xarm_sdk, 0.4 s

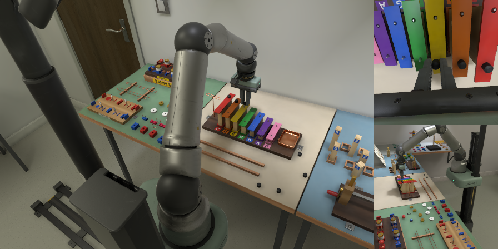R 612 72 130, -1 0 -100, 2 100 0, 13. Base. Camera -235 -284 810, 59 48 -65, 55 -83 -12
arm.set_servo_cartesian([612.0, 72.3, 130.4, -179.8, -0.3, 178.9])
arm.set_gripper_position(102)
base.move(0.0, 0.0, 0.0)

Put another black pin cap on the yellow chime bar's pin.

arm.set_servo_cartesian([617.4, 79.1, 125.3, -180.0, 0.0, 179.0])
arm.set_gripper_position(70)
base.move(0.1, 0.1, 0.0)
